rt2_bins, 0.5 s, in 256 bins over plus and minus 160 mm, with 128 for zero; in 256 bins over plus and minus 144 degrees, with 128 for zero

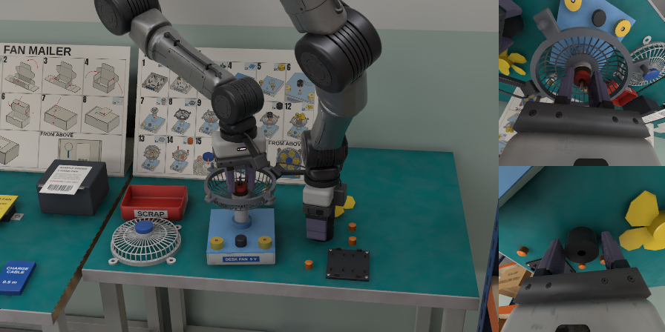R 296 -211 27, 0 -1 -100, 81 58 0, 61. L 165 -121 131, 0 1 -100, -91 41 0, 27. Base. Camera -536 -1152 873, 50 71 -49, 81 -59 -3

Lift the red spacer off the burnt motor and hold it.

0 128 128 128 128 128 128 90 129 128 140 128 128 128 254 128 128 128
